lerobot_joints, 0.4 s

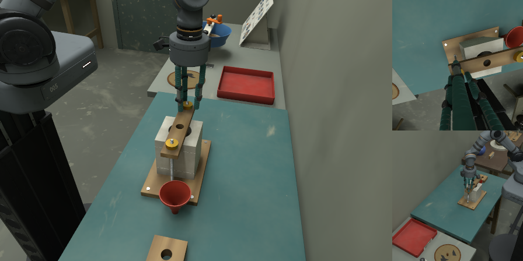R joints 36 -86 36 109 -11 41 5, 421 178 184, 0 0 -100, 56 -83 0, 40. Torso joints 860. Base. Camera 612 -463 628, -19 75 -63, 96 28 5
{"j1.pos": 36.4, "j2.pos": -85.8, "j3.pos": 35.8, "j4.pos": 109.0, "j5.pos": -10.9, "j6.pos": 41.0, "j7.pos": 4.9, "grip.pos": 31, "t1.pos": 859.6, "forward.pos": 0.0, "left.pos": 0.0, "turn_left.pos": 0.0}

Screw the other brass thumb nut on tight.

{"j1.pos": 33.6, "j2.pos": -82.8, "j3.pos": 34.7, "j4.pos": 111.3, "j5.pos": -10.4, "j6.pos": 39.5, "j7.pos": -46.7, "grip.pos": 31, "t1.pos": 859.6, "forward.pos": 0.0, "left.pos": 0.1, "turn_left.pos": 0.0}
